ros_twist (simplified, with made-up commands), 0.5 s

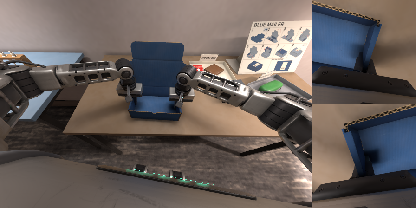R 440 -54 818, 1 0 -100, -9 100 0, 9. L 420 180 832, 0 0 -100, -9 100 0, 9. Base. Head 9 55. Camera 111 11 1286, 57 9 -82, 16 -99 0

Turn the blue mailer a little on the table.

right_twist: {linear: {x: 0.000, y: 0.000, z: 0.000}, angular: {x: 0.00, y: 0.00, z: 0.00}}
right_gripper: {position: 0.006}
left_twist: {linear: {x: 0.000, y: 0.000, z: -0.028}, angular: {x: -0.01, y: 0.00, z: 0.00}}
left_gripper: {position: 0.006}
cmd_vel: {linear: {x: 0.000, y: 0.000}, angular: {z: 0.000}}
head: {pan: 0.00, tilt: 0.00}
